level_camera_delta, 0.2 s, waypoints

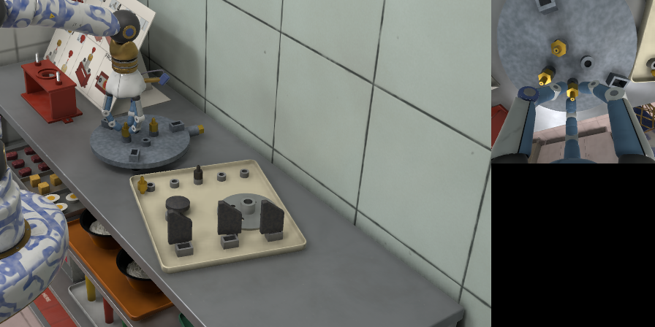R -245 961 1703, 0 100 0, -28 0 -96, 22, tips 0 -19 146, 16 9 146, -20 7 147. Base. Camera 1040, 2 53 85, 100 -4 0

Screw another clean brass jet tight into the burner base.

R499499499500445500498t500500500i500501501m503500499 B500500500
